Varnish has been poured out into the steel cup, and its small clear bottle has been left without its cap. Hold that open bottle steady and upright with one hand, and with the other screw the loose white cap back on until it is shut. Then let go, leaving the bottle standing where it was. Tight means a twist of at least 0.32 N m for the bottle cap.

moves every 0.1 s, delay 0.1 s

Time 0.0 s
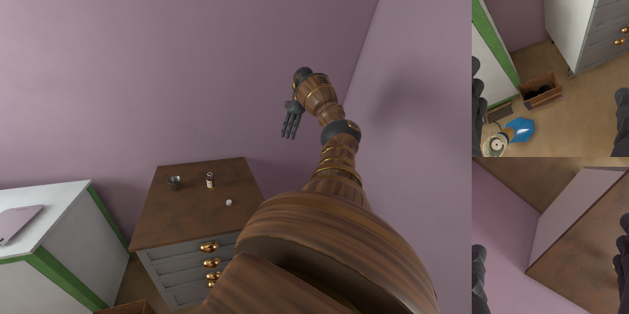C532 R570576434500600500444500417126t500425645i523574647m500574647r477574647e573549354 L323645243519558580595508471126t500576645i523426647m500426647r477426647e393619169 E443532

hold
E510500
E535500
E568500
E598500
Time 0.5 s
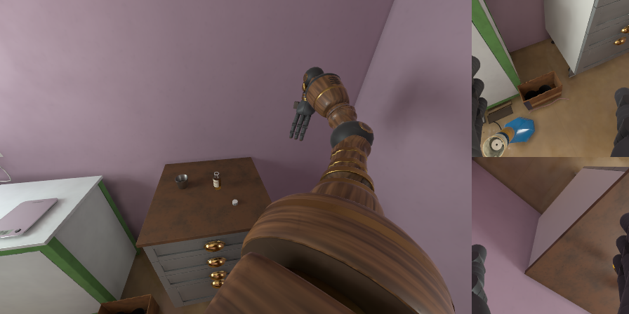C532 R586576427500600500437500422126t500425645i523574647m500574647r477574647e583549348 L325645256525558578593508464126t500576645i523426647m500426647r477426647e389619178 E448532

E616500
E617500
E600500
E567500
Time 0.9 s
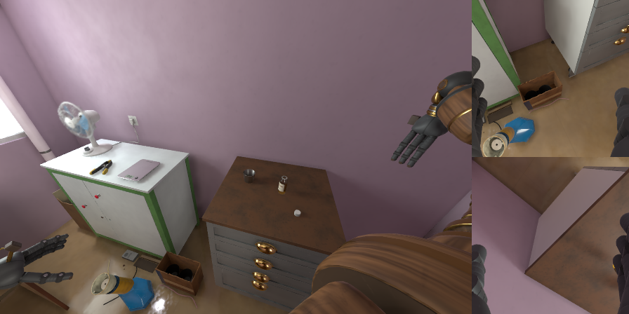C532 R669576363500600500408500460126t500425645i523574647m500574647r477574647e629549294 L358645332558558557566508425126t500576645i523426647m500426647r477426647e379619233 E475532

hold
hold
hold
hold
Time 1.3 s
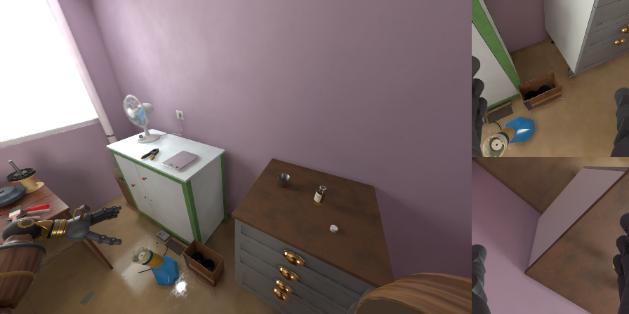C532 R690576332500600500403500476126t500425645i523574647m500574647r477574647e639549270 L378645354567558547552508415126t500576645i523426647m500426647r477426647e382619253 E485532

hold
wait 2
R500497500 L500497500
R500492500e500492500 L500492500e500492500
R500485499e500489501 L500484499e500484500
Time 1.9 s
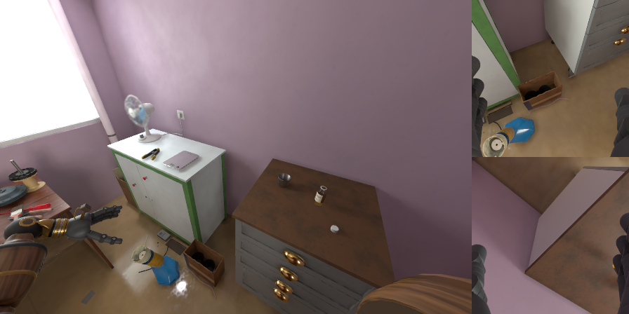C532 R690576331500600500403500476126t500425645i523574647m500574647r477574647e639548270 L379645355567558546552508415126t500576645i523426647m500426647r477426647e382619253 E485532

R500479500e500477499 L500478499e500480500
R501474499e499465497 L500474499e499479500
R500475500e499470498 L500476500e499479500
R499477500e500476500 L499479500e500479500
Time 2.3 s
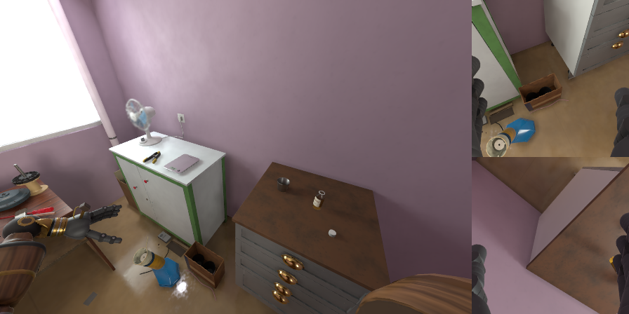C532 R690574331500600500403500476126t500425645i523574647m500574647r477574647e638547269 L379643355567558546552508415126t500576645i523426647m500426647r477426647e381620253 E485532

R500480501e500480500 L500480500e500479500
R501479500e500478500 L500478500e500479500
R501479500e500479500 L500479500e500480500
R500479499e500480500 L500479500e500480500
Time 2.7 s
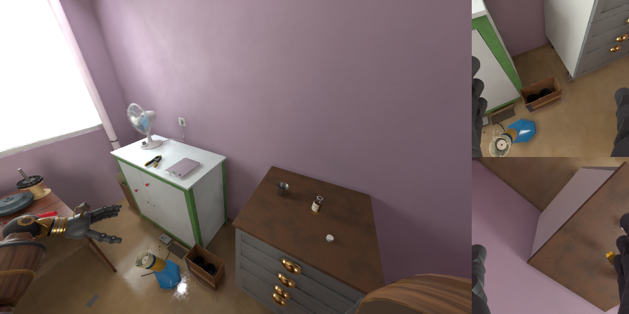C532 R690574331500600500403500476126t500425645i523574647m500574647r477574647e638546269 L379644355567558546552508415126t500576645i523426647m500426647r477426647e381620253 E485532

R500481499e500483500 L500481499e500480500
R500480500e500482500 L500481499e500480500
R500480500e500482500 L500481500e500479500
R500484500e501491502 L500484500e501480501
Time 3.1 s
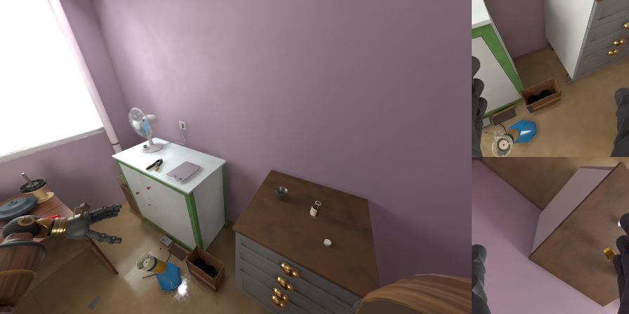C532 R690574331500600500403500476126t500425645i523574647m500574647r477574647e639546269 L379644355567558546552508415126t500576645i523426647m500426647r477426647e381620253 E485532

R500491500e501499503 L500490500e501486500
hold
hold
hold
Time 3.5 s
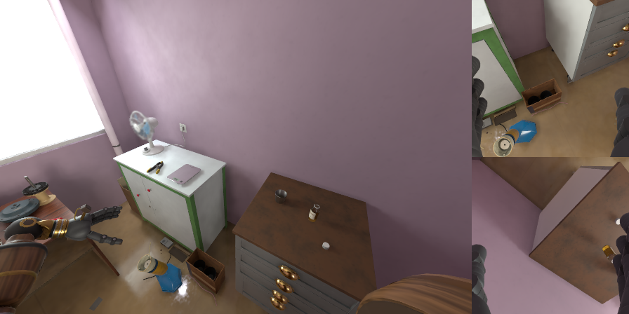C532 R690577332500600500403500476126t500425645i523574647m500574647r477574647e639549270 L378646355567558547552508415126t500576645i523426647m500426647r477426647e382619253 E485532

hold
hold
Ri500502499r500502499
Ri500509496r500509496
Ri500514493r500514493
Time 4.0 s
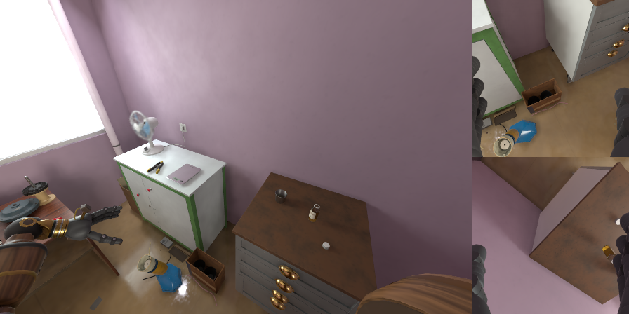C532 R690576331500600500403500476126t500425645i523574647m500574647r477574647e639549270 L379646355567558547552508415126t500576645i523426647m500426647r477426647e382619253 E485532

Ri500522487r500522487
Ri500516490r500516490
Ri500513491r500513491
Ri500508494r500508494
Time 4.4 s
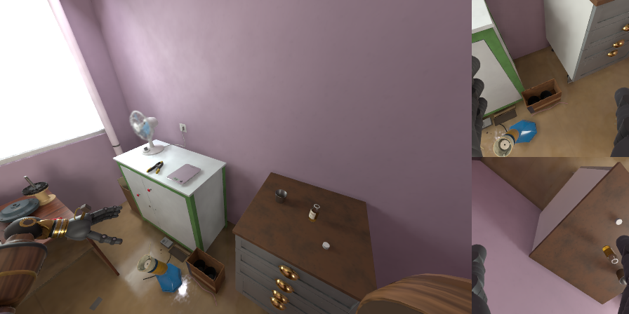C532 R690576331500600500403500476126t500425645i523593636m500574647r477593636e639549270 L378645355567558547552508415126t500576645i523426647m500426647r477426647e382619253 E485532

Ri500506495r500506495
Ri500504497r500504497
hold
R499500502i500501499r500501499
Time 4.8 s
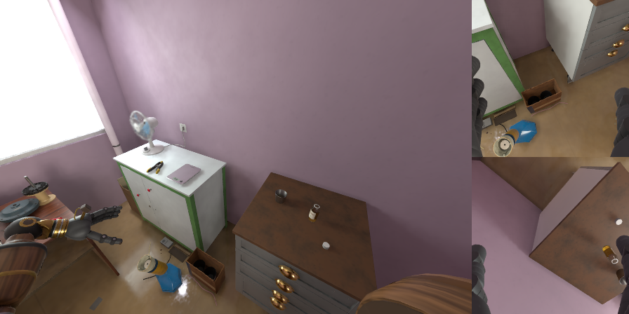C532 R690576331500600500403500476126t500424645i523602629m500574647r477602629e639549270 L378645355567558547552508415126t500576645i523426647m500426647r477426647e382619253 E485532

R499500505502500499500
R499500509503501498500
R497501514504501498500
R496500517505502498500
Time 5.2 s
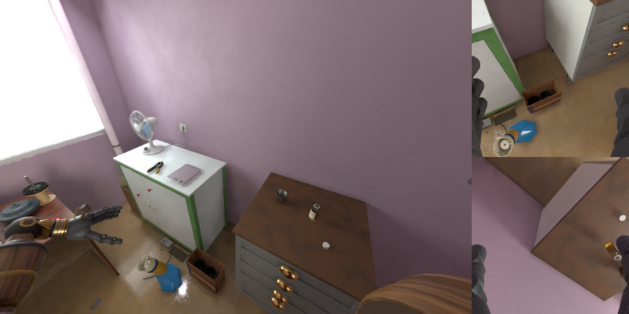C532 R690576335502600503403503477126t500424645i523602629m500574647r477602629e639549270 L378645355567558546552508415126t500576645i523426647m500426647r477426647e382619253 E485532

R495500522507502498500
R493500526509502498500
R490501529510502498500
R488501533511502499500
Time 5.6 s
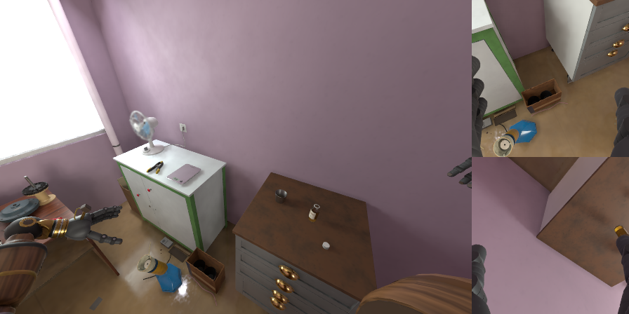C532 R687577345505599513402508481126t500424645i523602629m500574647r477602629e639548270 L379645355567558546552508415126t500576645i523426647m500426647r477426647e382619253 E485532

R485501536512503500500
R481501538512504501500
R476502540513504503500
R472502541514504505500
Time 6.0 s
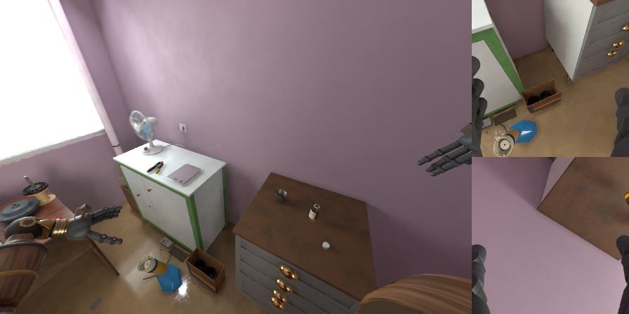C532 R680578361507595530401511488126t500424645i523602629m500574647r477602629e638548271 L378645355567558546552508415126t500576645i523426647m500426647r477426647e381619253 E485532

R468503542515504507500
R464504542515505509500
R460505541515506512500
R456506539514507514500
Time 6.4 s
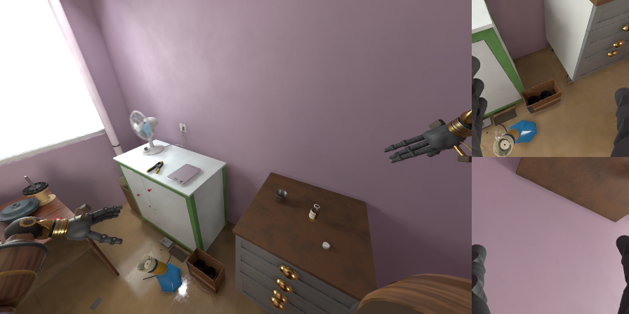C532 R665580380500587549400502497126t500424645i523602629m500574647r477602629e638546272 L379645355567558547552508415126t500576645i523426647m500426647r477426647e382619253 E485532

R453507536513507517500
R451507533513507519500
R451509529511509521500
R452511525509510523500
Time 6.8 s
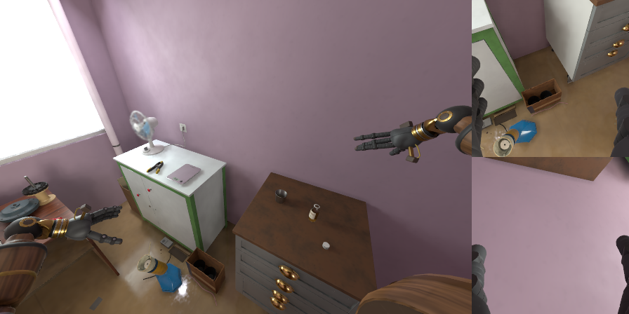C532 R644583396486575565403476506126t500424645i523602629m500574647r477602629e637545274 L379645355567558547552508415126t500576645i523426647m500426647r477426647e382619253 E485532

R453512522508510525500
R455513518507511526500
R458514514505513527500
R461515511503514528500
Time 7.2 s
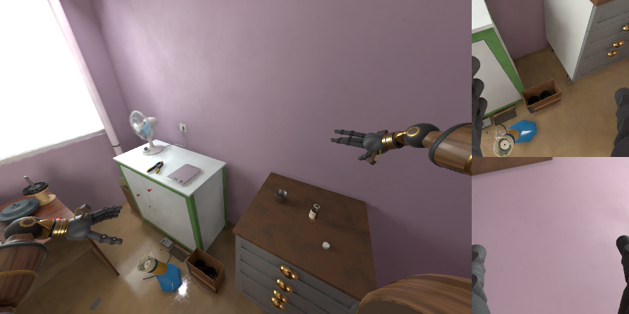C532 R624588406473559576421442518126t500424645i523602629m500574647r477602629e636545276 L378645355567558546552508415126t500576645i523426647m500426647r477426647e382619253 E485532

R466517507501514527500
R471519504500515527500
R476522502499516527500
R481523499497516525500
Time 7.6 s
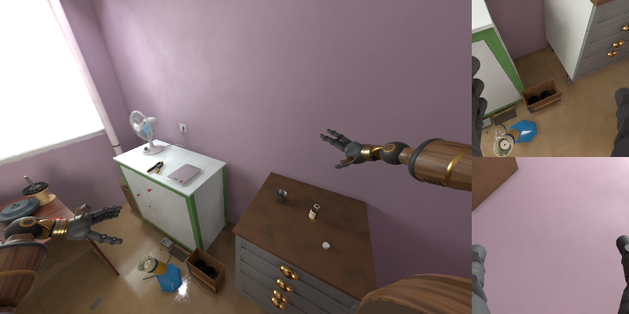C532 R610596409470546584456416531126t500424645i523602629m500574647r477602629e636545278 L379645355567558546552508415126t500576645i523426647m500426647r477426647e382619253 E485532

R485524496496517524500
R488524494496517522500
R492525492496517520500
R495526490496517519500
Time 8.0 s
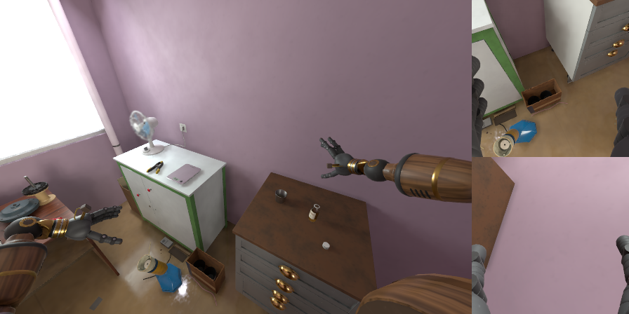C532 R604607408477541588497409541126t500424645i523602629m500574647r477602629e634545281 L378645355567558546552508415126t500576645i523426647m500426647r477426647e382619253 E485532

R498526489496516517500
R500525488496515515500
R501523487496515513500
R502521487496514512500
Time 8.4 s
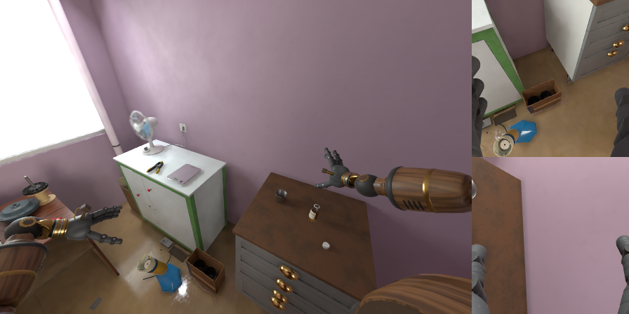C532 R603618403488541590531415543126t500424645i523602629m500574647r477602629e634546283 L378645355567558546552508415126t500576645i523426647m500426647r477426647e382619253 E485532

R502519487496512510500
R502517488496511508500
R503515489497509506500
R503512491498507505500
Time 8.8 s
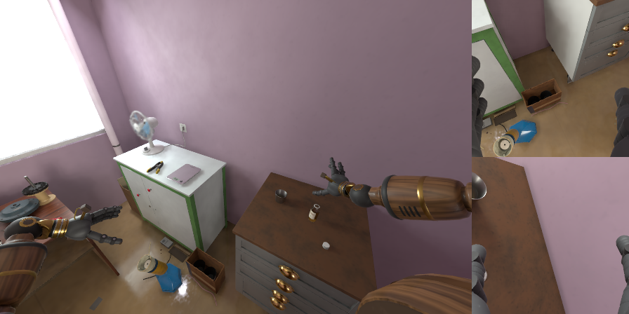C532 R604626398499545589550423540126t500424645i523602629m500574647r477602629e633547284 L378645355567558546552508415126t500576645i523426647m500426647r477426647e382619253 E485532

R502509493498506504500
R501506495498504502500
hold
R500500499
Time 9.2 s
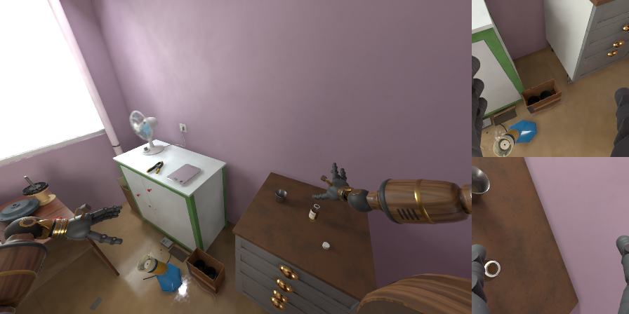C532 R605630395503547588557427538126t500424645i523602629m500574647r477602629e633547285 L378645355567558546552508415126t500576645i523426647m500426647r477426647e382619253 E485532

hold
hold
hold
hold
R504502498500503502500t500507500m500494500
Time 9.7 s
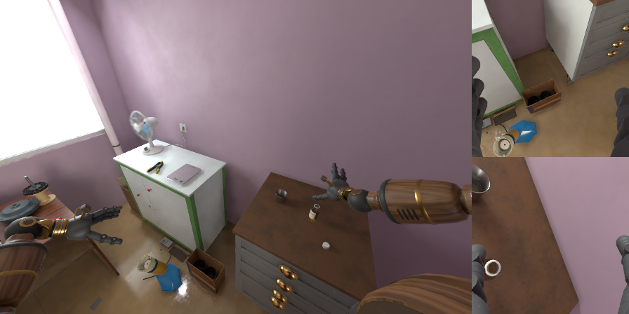C532 R605630395503548588557427538126t500424645i523602629m500574647r477602629e633547285 L378645355567558546552508415126t500576645i523426647m500426647r477426647e382619253 E485532

R509506494501506504500t500512500m500488500
R515510490501509507500t500511500m500489500
R520515486500513510500t500510499m500490499
R526527477498517512500t500508499m500489499e513538473
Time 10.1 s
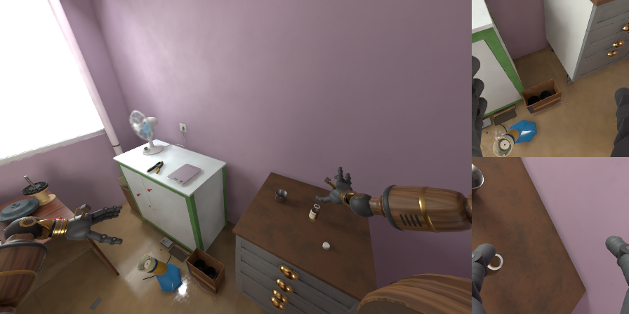C532 R610633392509547588566432530109t500435645i523602629m500562647r477602629e635551281 L379646355567558546552508415126t500576645i523426647m500426647r477426647e382619253 E485532

R527539469496520513500t500506500m500489500e511542470
R524545462495521514500t500506500m500488500e506532477
R519545459495521514500t500506500m500487500e504532477
R512538465496521514500t500508500m500488500e502541471
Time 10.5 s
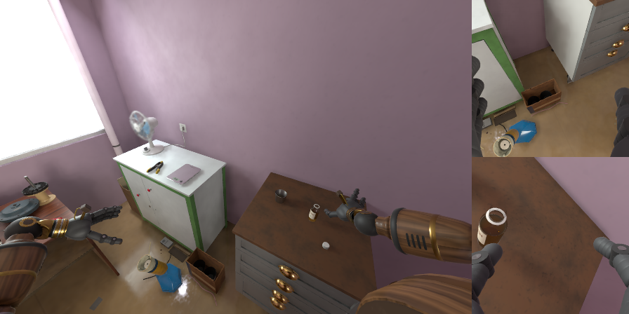C532 R621651377523555580585449511089t500442645i523602629m500549647r477602629e639567271 L378645355567558546552508415126t500576645i523426647m500426647r477426647e381619253 E485532

R505531472497520514500t500508500m500488500e498543472
R499527476497519515500t500509500m500488500e495541476
R494527477496518515500t500509500m500494500
R488528478496516515500t500509500m500495500
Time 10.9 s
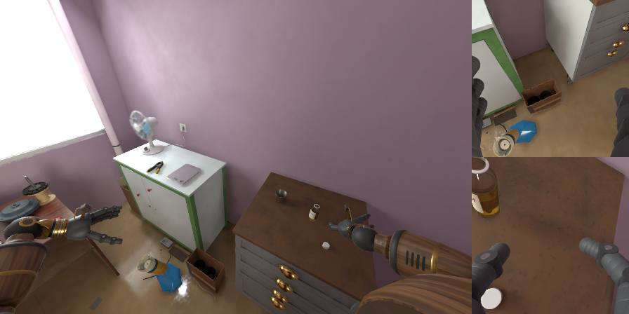C532 R622665365532565569594469485067t500451645i523602629m500535647r477602629e638584259 L378645355567558546552508415126t500576645i523426647m500426647r477426647e382619253 E485532

R483527479496515514500t500509500m500496500
R479525481496514514500t500509500
R477523483495512514500t500511500m500498500
R478518487496509512500t500503499i500499501m500493499r500499501
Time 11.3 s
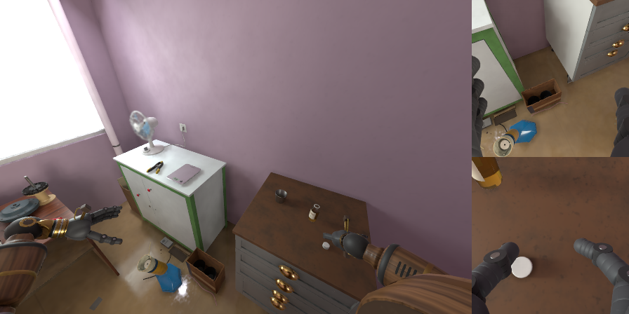C532 R614677356531576557593488465053t500460645i523602629m500531647r477602629e632601251 L378645355567558546552508415126t500576645i523426647m500426647r477426647e382619253 E485532

R480512491497507509500t500511498i500496503m500481495r500496503
R486507496498505507500t500501500i500501500m500499500r500501500
R491502501499503504500t500503500m500506501
R496500501500501502500
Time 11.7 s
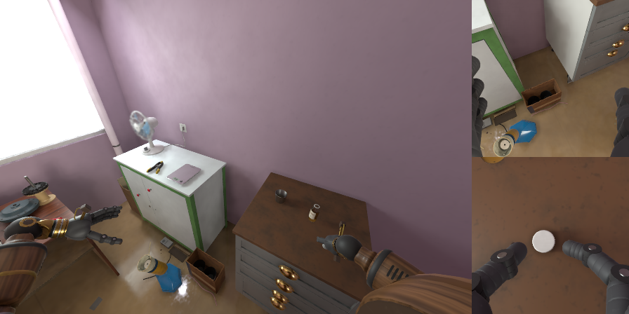C532 R607682353526582552590499457037t500467645i523601630m500522645r477601630e627610248 L379645355567558546552508415126t500576645i523426647m500426647r477426647e382619253 E485532

Rm500506501
R500499500
hold
R500500500
R500505503
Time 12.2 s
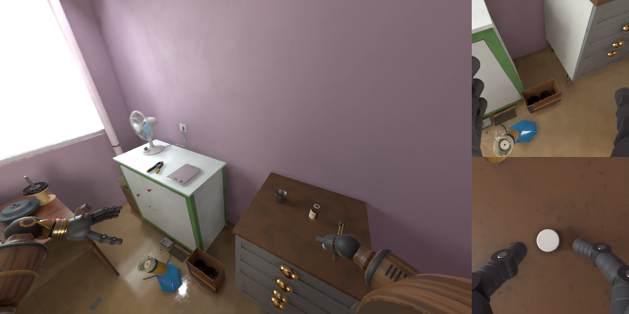C532 R606682353525582552590500456045t500467645i523603629m500530647r477603629e626611248 L378645355567558546552508415126t500576645i523426647m500426647r477426647e382619253 E485532

R500510505
R500515506
R500516506
R499513503
